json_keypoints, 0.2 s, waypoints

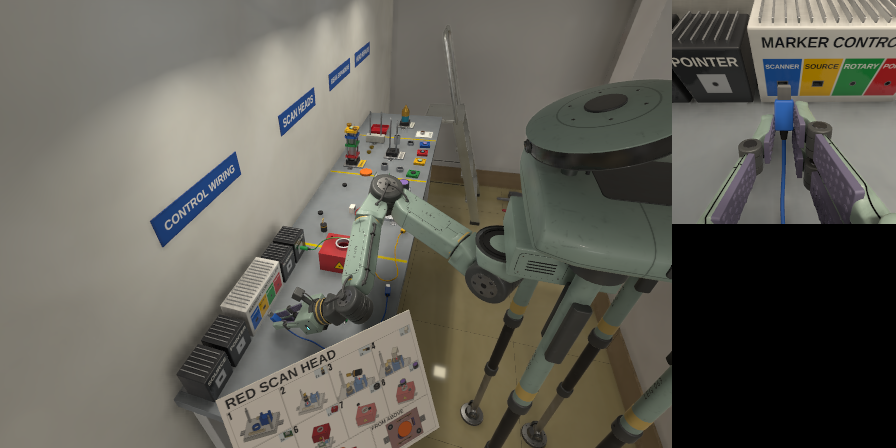R 739 212 910, 83 0 -55, 0 -100 0, 16. Base. Camera 376 703 1672, 29 -74 -61, -95 -32 -5
{"arm": {"points": [639.3, 212.2, 976.1, 739.5, 229.8, 909.9, 739.3, 194.0, 909.9]}, "base": [0.0, 0.0, 0.000]}

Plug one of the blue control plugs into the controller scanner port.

{"arm": {"points": [646.7, 212.5, 982.7, 741.0, 222.0, 908.3, 740.9, 201.9, 908.4]}}
